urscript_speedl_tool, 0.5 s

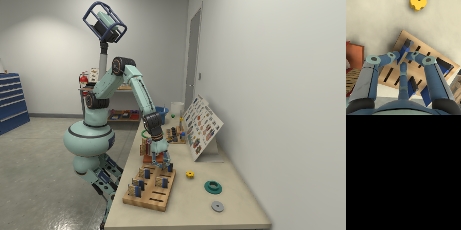R -19 536 751, 26 96 -4, -19 1 -98, 18, tips 0 -18 146, 12 7 147, -16 9 146. Base. Camera 612, 2 33 95, 100 -5 0

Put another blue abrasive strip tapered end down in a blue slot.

speedl(in_tool([0.005, 0.000, -0.019, -0.01, -0.01, -0.02]), a=5)
rq_move(254)
set_thumb([0.000, 0.023, -0.008])
set_index([-0.020, -0.011, -0.015])
set_middle([0.029, -0.015, -0.012])
set_base([0.000, 0.000, 0.000])
